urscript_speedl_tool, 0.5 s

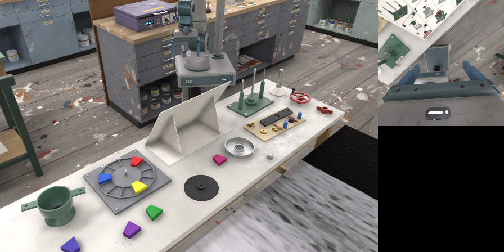R -16 612 1480, 0 100 0, -99 0 -10, 110. Base. Camera 952, 0 58 82, 100 0 0

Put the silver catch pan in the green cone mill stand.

speedl(in_tool([0.000, 0.000, 0.000, 0.00, 0.00, 0.00]), a=5)
rq_move(0)
set_base([0.049, 0.000, -0.032])
